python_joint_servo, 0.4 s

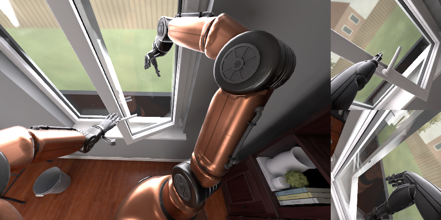R joints 13 2 -3 91 -8 46 -19, 466 -366 1539, 0 0 -100, 100 0 0, 81, tips 13 -10 103, 18 89 104, 3 90 105, -11 90 102. L joints -40 39 -21 120 -41 -20 20, 468 -77 1302, 15 -15 -98, -70 68 -21, 24, tips 46 -87 62, 22 -119 84, 3 -129 85, -15 -122 81. Torso joints 450. Camera 37 -54 1837, 48 -45 -75, -68 -73 0
right.servo_j([0.232, 0.028, -0.045, 1.594, -0.136, 0.808, -0.338])
right.gripper.move(0.081)
right.move_thumb(0.013, -0.010, 0.103)
right.move_index(0.018, 0.089, 0.104)
right.move_middle(0.003, 0.090, 0.105)
right.move_ring(-0.011, 0.090, 0.102)
left.servo_j([-0.691, 0.687, -0.368, 2.089, -0.711, -0.352, 0.356])
left.gripper.move(0.024)
left.move_thumb(0.046, -0.087, 0.062)
left.move_index(0.022, -0.119, 0.084)
left.move_middle(0.003, -0.129, 0.085)
left.move_ring(-0.015, -0.122, 0.081)
torso.move(0.450)

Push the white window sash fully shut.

right.servo_j([0.232, 0.027, -0.045, 1.595, -0.135, 0.808, -0.338])
left.servo_j([-0.624, 0.790, -0.345, 1.968, -0.716, -0.423, 0.352])
left.move_thumb(0.046, -0.088, 0.063)
left.move_index(0.023, -0.120, 0.082)
left.move_middle(0.003, -0.128, 0.086)
left.move_ring(-0.015, -0.122, 0.082)
